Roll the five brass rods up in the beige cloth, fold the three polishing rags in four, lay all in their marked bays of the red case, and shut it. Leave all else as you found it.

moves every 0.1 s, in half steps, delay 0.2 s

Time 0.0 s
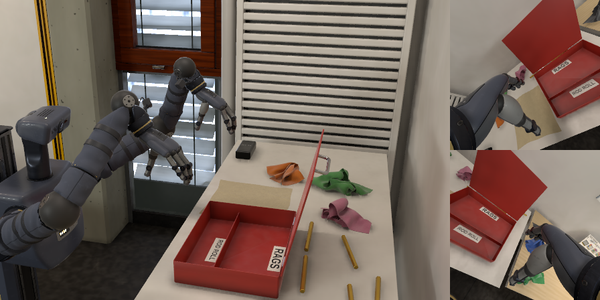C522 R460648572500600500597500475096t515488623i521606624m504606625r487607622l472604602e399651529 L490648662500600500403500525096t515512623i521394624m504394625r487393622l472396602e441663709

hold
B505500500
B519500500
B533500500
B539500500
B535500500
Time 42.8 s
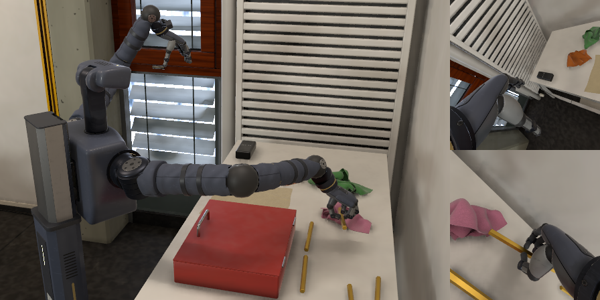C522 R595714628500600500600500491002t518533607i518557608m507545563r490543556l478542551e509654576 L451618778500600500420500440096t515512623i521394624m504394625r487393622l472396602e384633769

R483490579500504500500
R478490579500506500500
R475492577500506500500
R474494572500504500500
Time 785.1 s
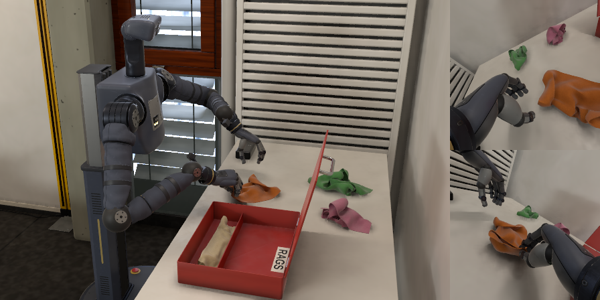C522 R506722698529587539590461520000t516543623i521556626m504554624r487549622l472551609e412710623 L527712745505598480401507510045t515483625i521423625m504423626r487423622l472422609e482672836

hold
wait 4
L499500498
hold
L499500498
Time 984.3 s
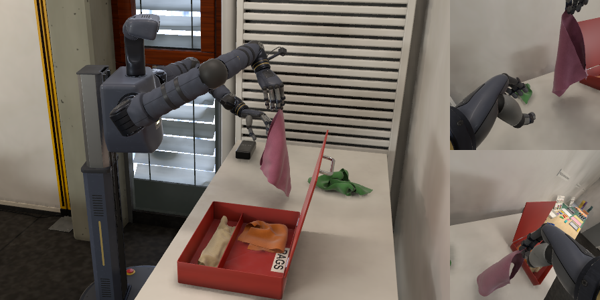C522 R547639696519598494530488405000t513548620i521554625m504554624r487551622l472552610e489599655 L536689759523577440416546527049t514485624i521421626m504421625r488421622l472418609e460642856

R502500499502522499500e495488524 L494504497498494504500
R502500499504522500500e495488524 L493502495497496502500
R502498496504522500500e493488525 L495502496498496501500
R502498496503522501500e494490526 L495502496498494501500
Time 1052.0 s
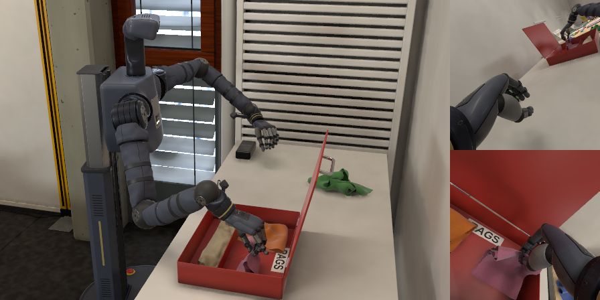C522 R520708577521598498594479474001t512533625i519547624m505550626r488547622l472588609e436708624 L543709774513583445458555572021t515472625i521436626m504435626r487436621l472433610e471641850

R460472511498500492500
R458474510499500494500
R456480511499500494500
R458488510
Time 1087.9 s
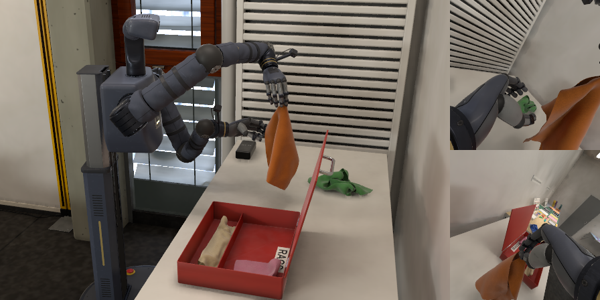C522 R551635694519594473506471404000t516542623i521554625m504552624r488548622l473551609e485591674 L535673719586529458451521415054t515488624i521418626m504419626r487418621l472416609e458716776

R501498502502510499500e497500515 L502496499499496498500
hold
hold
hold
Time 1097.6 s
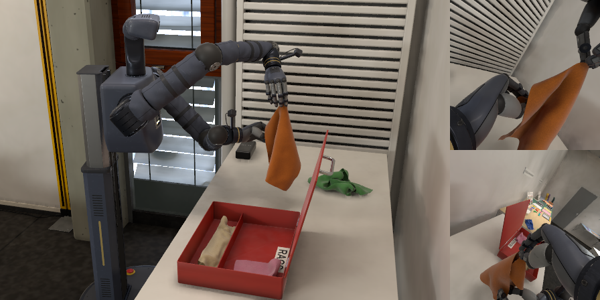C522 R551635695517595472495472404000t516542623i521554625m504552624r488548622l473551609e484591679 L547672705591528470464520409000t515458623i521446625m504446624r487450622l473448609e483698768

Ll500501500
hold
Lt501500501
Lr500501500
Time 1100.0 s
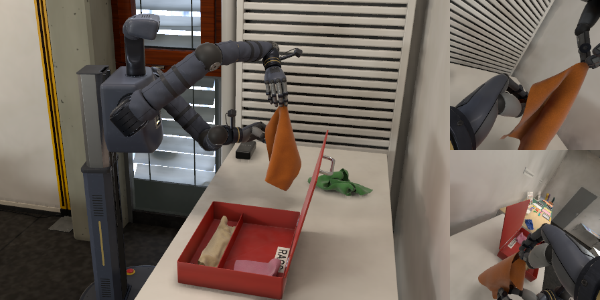C522 R551635695517595472495472404000t516542623i521554625m504552624r488548622l473551609e484591679 L547672705591528470464520409000t515461625i521448626m504448626r487453622l473451609e483698768

Lt502479491
hold
hold
hold
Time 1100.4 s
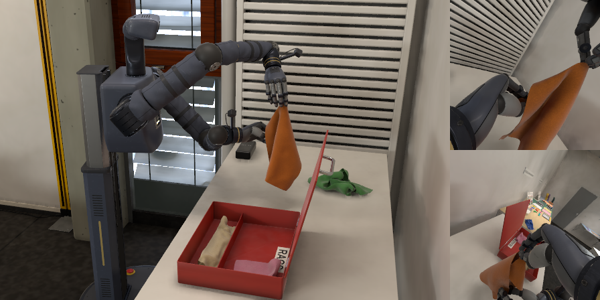C522 R551635695517595472495472404000t516542623i521554625m504552624r488548622l473551609e484591679 L547672705591528470464520409000t515459624i522449626m504448626r487453622l473451609e483698768

hold
hold
hold
hold
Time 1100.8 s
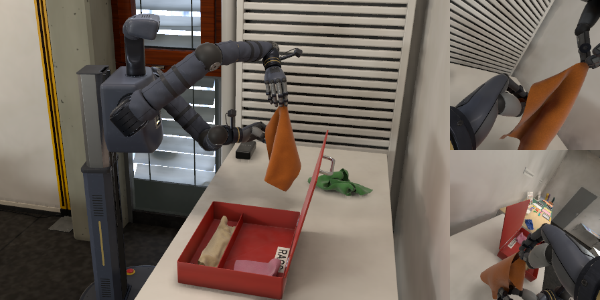C522 R551635695517595472495472404000t516542623i521554625m504552624r488548622l473551609e484591679 L547672705591528470464520409000t515459624i522449626m504448626r487453622l473451609e483698768

hold
hold
hold
hold
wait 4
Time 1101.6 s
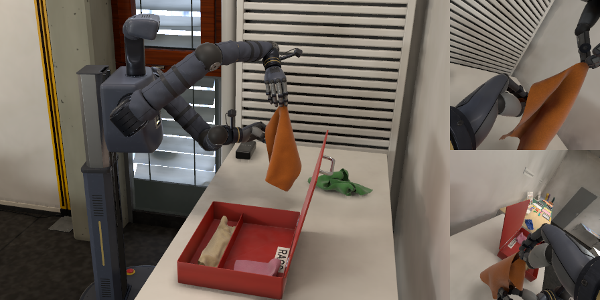C522 R551635695517595472495472404000t516542623i521554625m504552624r488548622l473551609e484591679 L547672705591528470464520409000t515459624i522449626m504448626r487453622l473451609e483698768

hold
hold
hold
R496500498502494499500 L500500504503504501500
R493502495502488499500 L500498509506510503500
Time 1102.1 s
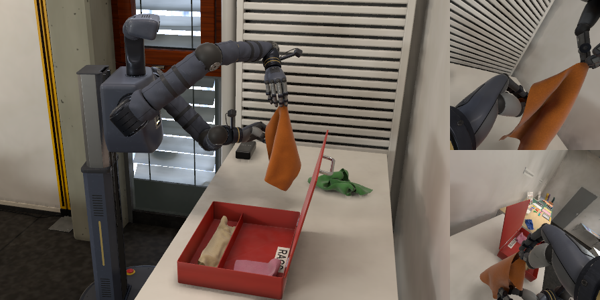C522 R551635695517595472495472404000t516542623i521554625m504552624r488548622l473551609e484591679 L547672705591528470464520409000t515459624i522449626m504448626r487453622l473451609e483698768

R491504492501480497500e494486453 L500496516509518504500
R488506491502474496500e492486442 L500496521513524506500
R487506489502472496500 L500498521514526508500
R488506491502470496500 L499494519513526506500
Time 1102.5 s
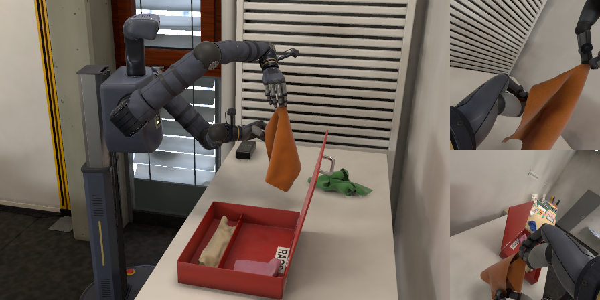C522 R550636694520595475504473404000t516542623i521554625m504552624r488548622l473551609e483589673 L547671707588531464456523413000t515459624i522449626m504448626r487453622l473451609e483699773

R486508492502470496500 L500494521513526506500
R486508492502472496500 L502494520514524508500e509484557
R489510493502472496500 L501492518514524508500e511480556
R491512492502470496500 L503490517513526506500
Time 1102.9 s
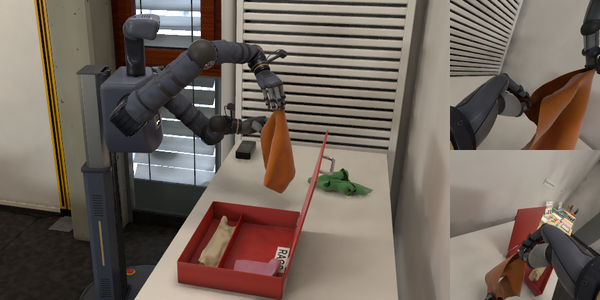C522 R547637692528594482525474407000t516542623i521554625m504552624r488548622l473551609e480585661 L547671711577540451439529426000t515459624i522449626m504448626r487453622l473451609e485698786

R491512492502470496500 L503492517513526506500
R489510493502472496500 L502492515516526507500
R489512493501472497500e480498454 L502490515516526507500
R489512493501472497500e480500454 L502488515514524508500
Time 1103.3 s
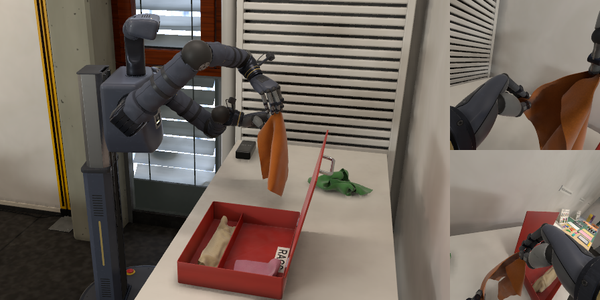C522 R545640690535593491544475414000t515542622i521554625m504552624r488548622l473551609e476584650 L547670714565550442424532443000t515459624i522448626m504448626r487453622l473451609e486694797

R490512494502470496500e481506451 L503490514514524508500
R493512495502470496500e483510450 L504490511513526506500
R493514492502472496500e484514452 L504488511513526506500
R493514495503472498500e483516450 L504488511514526508500
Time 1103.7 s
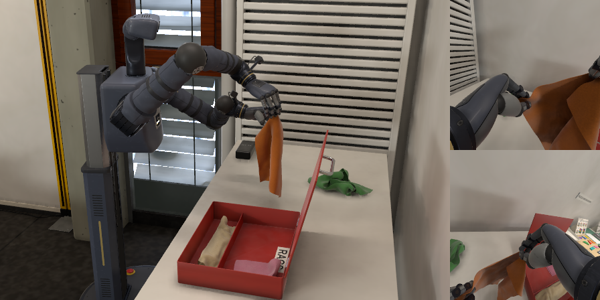C522 R543642690538592500562474426000t515542622i521554625m504552624r488548622l473551609e472584640 L547668717550560438413533462000t515459624i522448626m504448626r487453622l473451609e488687807

R493514495505474497500e484518452 L506486510517524506500
R493516495508478498500 L505484509520522502500
R493518495509478500500 L504484507520520502500
R494518494508478498500 L504482507521520504500
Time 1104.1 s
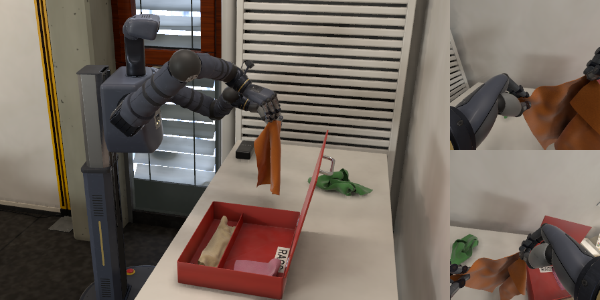C522 R542645689539591510575474440000t515542622i521553625m504552624r488548622l473551609e468588629 L547666720534569437406531483000t515458624i522448626m504448626r487453622l473451609e490679815

R494518494508480498500 L506480506523520503500
R494520497509480500500 L505478504522522501500
R495520496509478500500 L503476505520522502500e515452505
R495520496510478497500 L503474505521520504500e515450503
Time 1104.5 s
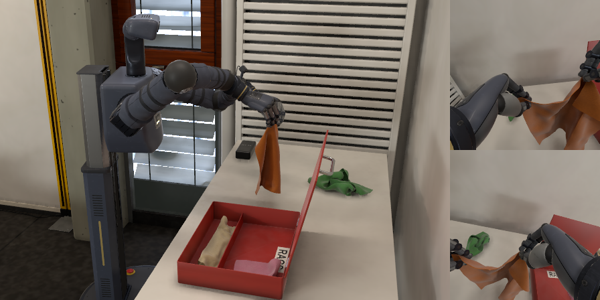C522 R540650688538590522584477451000t515542622i521553625m504552624r488548622l473551609e466594619 L548662721524580445405530503000t515458624i522448626m504448626r487453622l473451609e493670818

R495522496510480497500 L503472505523520503500
R495522496508480498500 L502472503520520502500
R498518497506484499500 L504478502517516502500
R497512499504488500500 L503484501512512500500
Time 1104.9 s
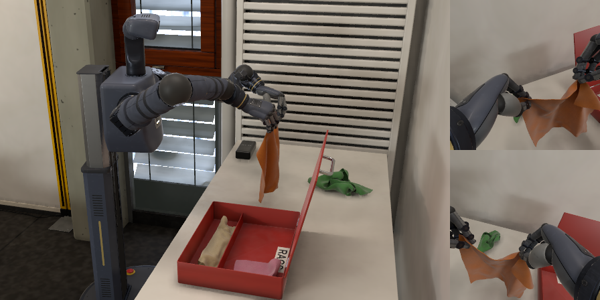C522 R539654688535587534591478464000t515542622i521553625m504552624r488548622l473551609e463601611 L548657723513588455406526523000t515458624i522448626m504448626r487453622l473451609e497659819

R498506501 L500492500
R498502501502498499500
L499500503500500500500
hold
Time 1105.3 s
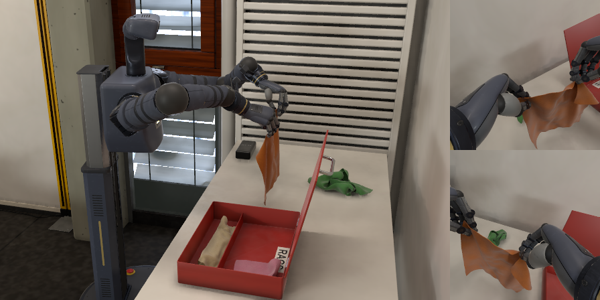C522 R539657688532586540594479472000t515543622i521553625m504552624r488548622l473551609e461606607 L548654723509592462409523534000t515458624i522448626m504448626r487453622l473451609e499654817

hold
hold
hold
hold
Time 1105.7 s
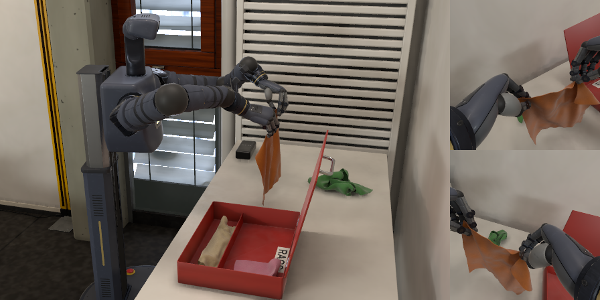C522 R538657688532586541594479472000t515542622i521553625m504552624r488548622l473551609e460606606 L548654723509592462409523534000t515458624i522448626m504448626r487453622l473451609e499654817

hold
hold
hold
hold
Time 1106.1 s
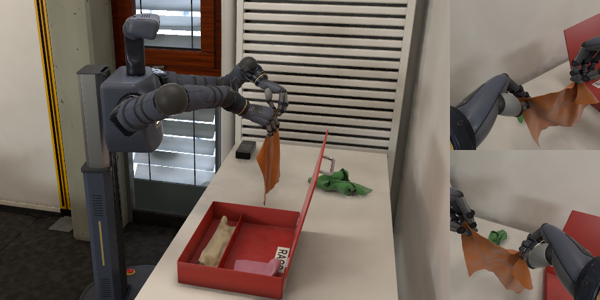C522 R538657688532586541594479472000t515542622i521553625m504552624r488548622l473551609e460606606 L548654723509592462409523534000t515458624i522448626m504448626r487453622l473451609e499654817

hold
hold
hold
hold
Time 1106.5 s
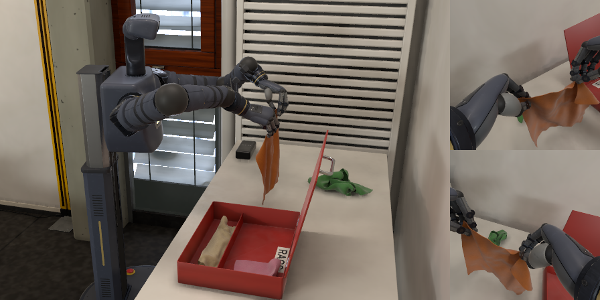C522 R538657688532586541593479472000t515542622i521553625m504552624r488548622l473551609e460606606 L548654723509592462409523534000t515458624i522448626m504448626r487453622l473451609e499655817

hold
hold
hold
hold
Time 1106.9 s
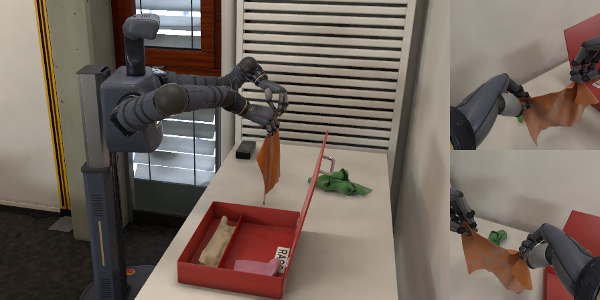C522 R538657688532586541594479472000t515542622i521553625m504552624r488548622l473551609e460606606 L548654723509592462409523534000t515458624i522448626m504448626r487453622l473451609e499655817

hold
hold
hold
hold
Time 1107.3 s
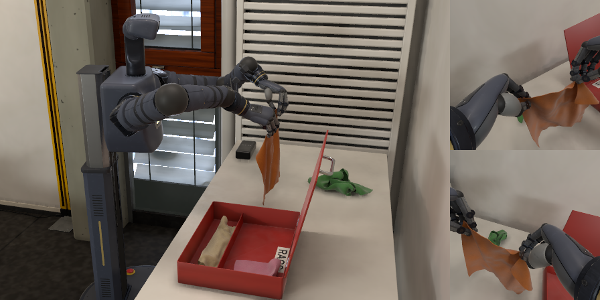C522 R538657688532586541594479472000t515542622i521553625m504552624r488548622l473551609e460606606 L548654723509592462409523534000t515458624i522448626m504448626r487453622l473451609e499654817

hold
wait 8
R501504502502502499500 L499494498502494499500
R501508506507504496500 L501490497502488499500
R500512509509506492500e509512500 L502486496503482498500
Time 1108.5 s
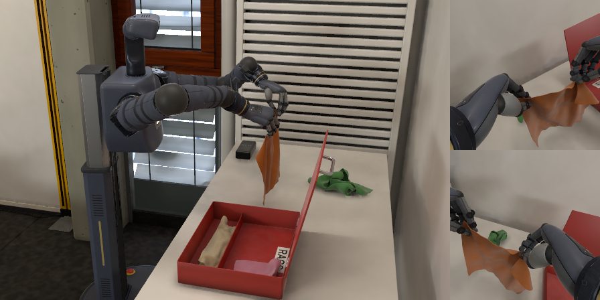C522 R538657688532586541594479472000t515542622i521553625m504552624r488548622l473551609e460606606 L548654723509592462409523534000t515458624i522448626m504448626r487453622l473451609e499654817

R500516509513508490500e512518500 L502484496503478498500
R500518509513508490500 L501482495502476496500
R500518509513508490500 L501484495504474495500
R500516509515508489500 L501484495505474497500
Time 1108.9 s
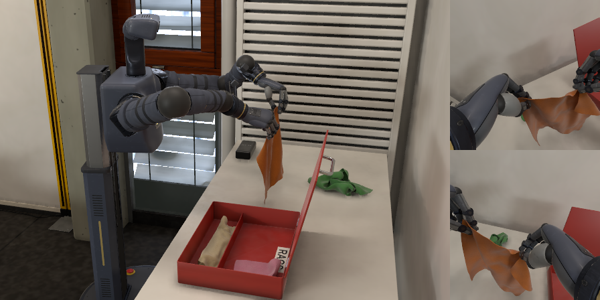C522 R539659690538581545591476466000t515542622i521553625m504552624r488548622l473551609e463609606 L549651723515593466405523523000t515458624i522448626m504448626r487453622l473451609e501652814

R500516509515510489500 L501484495505474497500
R500516509513510490500 L501486495505474497500
R501516511514508492500 L503486494505476497500
R501516511516508491500 L503488494505476497500e511472466
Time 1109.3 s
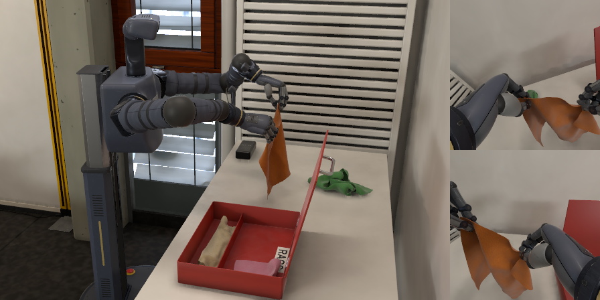C522 R540663692547573550586473457000t515542622i521553625m504552624r488548622l473551609e466615606 L550648722523593473403526504000t515458624i522448626m504448626r487453622l473451609e504647808

R500514509515508489500e520538507 L502488492502474496500e513472467
R499514510513510490500e521548504 L500488493502474496500
R500512509513510490500e521554509 L503490494505474497500
R501510511511514491500e526552513 L503492494504476500500
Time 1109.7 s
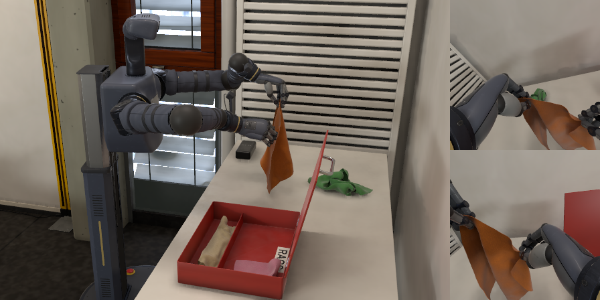C522 R540666694555563554582472449000t515542622i521553625m504552624r488548622l473551609e471622607 L551645721530593480405528486000t515458624i522448626m504448626r487453622l473451609e506642800

R501510511509516492500e531552522 L502492492501476502500e502470464
R501512511508518493500e530552524 L502492492501474502500e502456467
R501512511508518493500e530552529 L503492494502474503500e500454468
R503510510508518493500e529554530 L503492494502474503500e499458466
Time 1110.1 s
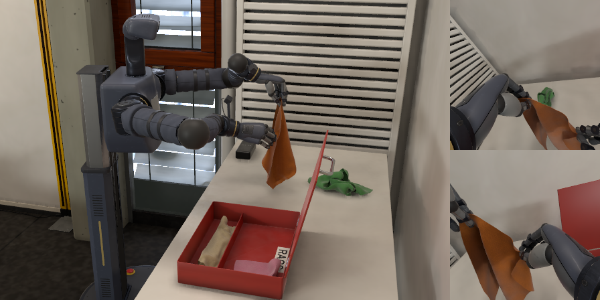C522 R541668696565555553574472439000t515542622i521553625m504552624r488548622l473551609e476634610 L552643720534593489409529469000t515458624i522448626m504448626r487453622l473451609e507636792

R504510511508518493500e526554533 L504492491501474502500e497460463
R504510511508518493500e524556534 L503494489501474502500e494450465
R506508510508520493500e521556536 L502492492501476502500e488440468
R505508509508520493500e516556537 L502492492501476502500e485440465
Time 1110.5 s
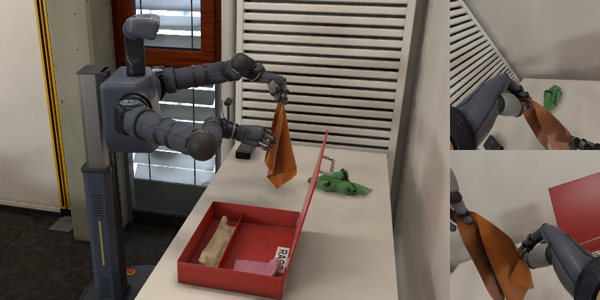C522 R542670698574549546563473427000t515542622i521553625m504552624r488548622l473551609e482645616 L552641718534594497417528452000t515458624i522448626m504448626r487453622l473451609e507627784

R506508510508518493500e514554536 L502492492502474503500e483446459
R508508509508518493500e510554538 L504494491502474503500e481452455
R508508509508518493500e508552539 L503494489501474502500e480456454
R508508509508518493500e507552540 L503494489501474502500e479462452
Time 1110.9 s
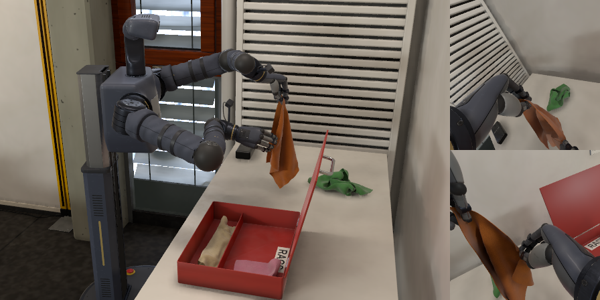C522 R543672700582542538551474418000t515542622i521553625m504552624r488548622l473551609e486657624 L553640717532595504428527437000t515458624i522448626m504448626r487453622l473451609e504614776

R508506509507520492500e503550542 L503494489501476502500e478470450
R507506508507520492500t502515494e502548543 L503496489501476502500e477476448
R507506508508518493500e501544541 L504498491501476502500e476480447
R507504508507514496500e498536533 L502498492501480502500e480486454
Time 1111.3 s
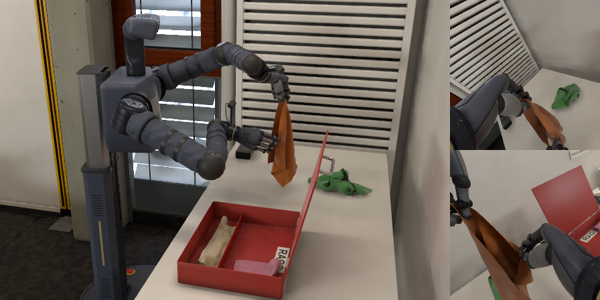C522 R546673702589536527537477410000t515542623i521553625m504552624r488548622l473551609e487669633 L554639714529595511441527424000t515458624i522448626m504448626r487453622l473451609e499606766

R506504506505510497500e498526524 L500498493501486502500
Rl500499500e498514513 L501498497500492500500
R500500500499502498500
hold
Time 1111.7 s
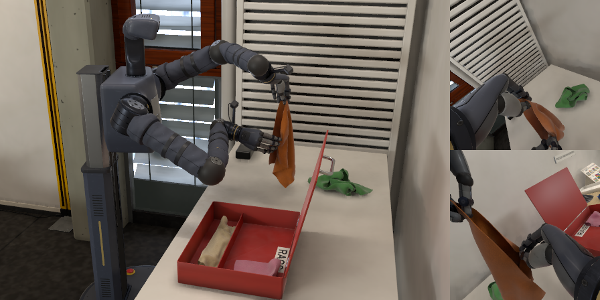C522 R547674703593532519526481405000t515542623i521553625m504552624r488548622l473551609e487677640 L554639713525595516453527416000t515458624i522448626m504448626r487453622l473451609e495604756

hold
hold
hold
hold
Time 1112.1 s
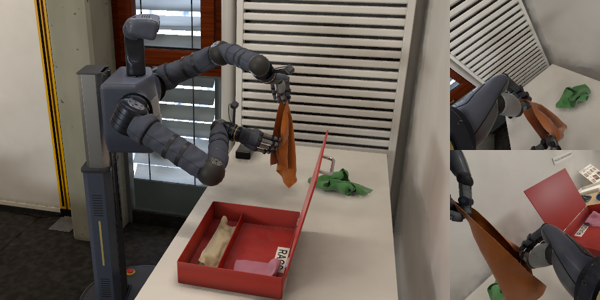C522 R547674703593531518525480405000t515542623i521553625m504552624r488548622l473550609e487677641 L555639713525595516454527415000t515458624i522448626m504448626r487453622l473451609e495604755

hold
hold
hold
hold
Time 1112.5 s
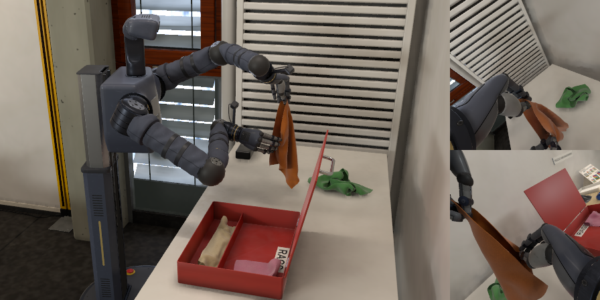C522 R547674703593531518525480405000t515542623i521553625m504552624r488548622l473550609e487677641 L555639713525595516454527415000t515458624i522448626m504448626r487453622l473451609e495604756

hold
hold
hold
hold
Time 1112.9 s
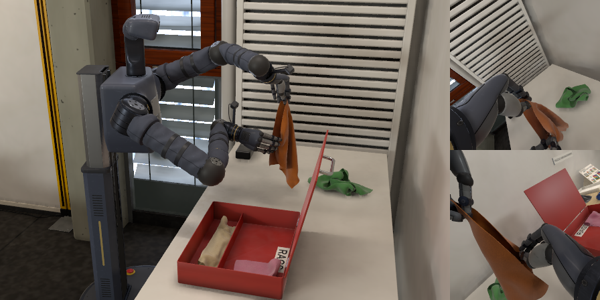C522 R547674703593531518525480405000t515542623i521553625m504552624r488548622l473550609e487677641 L555639713525595516454527415000t515458624i522448626m504448626r487453622l473451609e495604756

hold
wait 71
R500500500t502511495i500493497m500498499r500503500l499503500
R501500497t501497500i500504500m500508501r500508500l498511501e493512500
R501502495t500483501i500516500m500517501r500519501l499519501e488518500
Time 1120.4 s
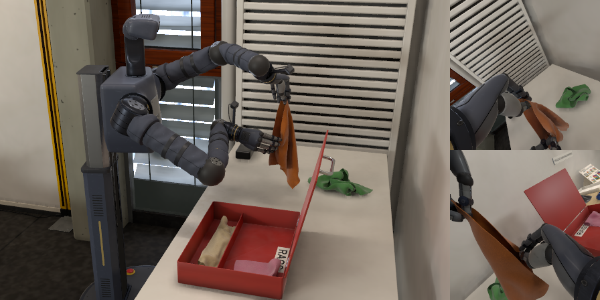C522 R547674703593531518525480405000t515542623i521553625m504552624r488548622l473550609e487677641 L555639713526595516454527415000t515458624i522448626m504448626r487453622l473451609e495604756

R501502495t500480502i500518501r500523501l500518500e489516497
R502500492t500482501i500516500m500513500r500516500e489514497
R500502493t500491501i500507500r500508499l501508499e489516497
R501500495l501505499e490516499
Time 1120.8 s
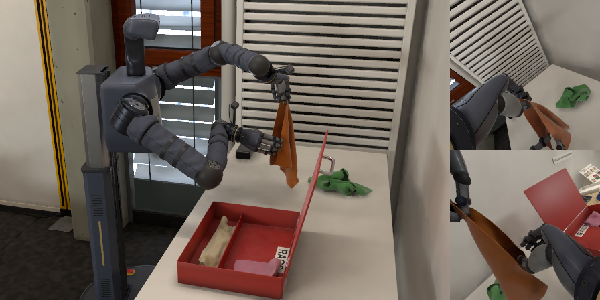C522 R548674701593531518525480405026t515527624i521568626m504568625r487569623l471568610e485680641 L555639713526595516454527415000t515458624i522448626m504448626r487453622l473451609e495604756

R501500497e491514500
hold
R500500500
hold
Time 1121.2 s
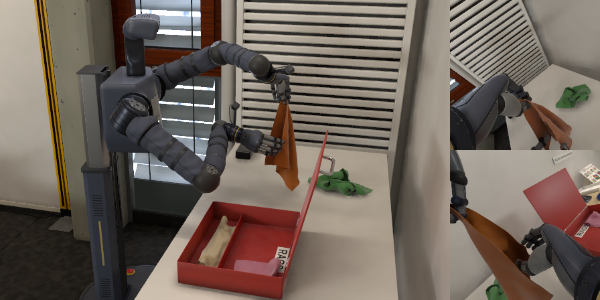C522 R548674700593531518525480405036t515521625i521572625m504572625r487573622l472574609e483683640 L555638713526595516454527415000t515458624i522448626m504448626r487453622l473451609e495604756

hold
hold
hold
hold
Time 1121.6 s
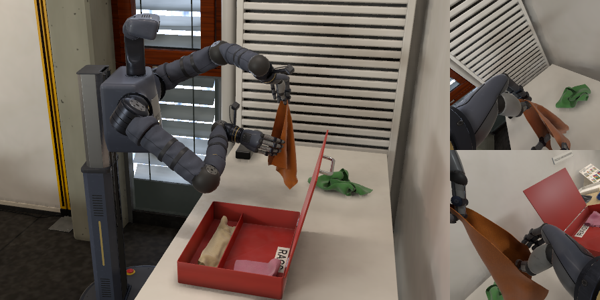C522 R548674700593531518525480405036t515521625i521572625m504572625r487573622l472574609e483683640 L555639713526595516454527415000t515458624i522448626m504448626r487453622l473451609e495604756

hold
hold
hold
hold
